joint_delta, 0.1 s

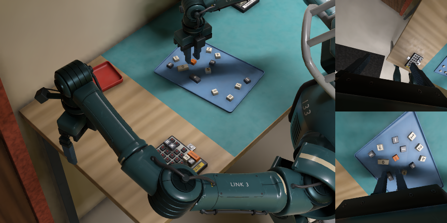R joints 98 35 -110 78 -80 76 69, 547 -217 66, 0 0 -100, -48 -88 0, 23. L joints 120 43 -103 64 -73 106 -159, 536 339 307, 0 0 -100, 0 -100 0, 110. Torso joints 388. Base. Camera 0 896 1340, 31 -54 -78, -88 -48 -2

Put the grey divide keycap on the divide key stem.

R484524498458496495454500 B500500500
